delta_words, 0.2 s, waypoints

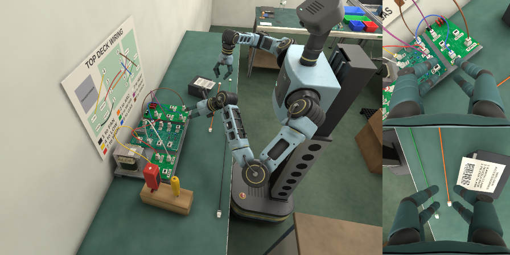R 178 690 1067, -10 99 -6, -94 -8 33, 25, tips 19 -21 131, 19 21 131, -19 21 131, -19 -21 131. L 0 683 741, -63 67 39, 70 28 66, 29, tips 19 22 131, 19 -23 131, -19 -23 131, -19 22 131. Base. Camera 822, 0 73 68, 100 0 0

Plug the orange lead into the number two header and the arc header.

R right 19 down 13 away 37 tipaway 2 ccw 4 tipright 4 open 1i500500500m500500500 L right 24 down 5 away 10 tipnear 12 cw 13 tipright 8t500499500i500500500m500500500 B500500500
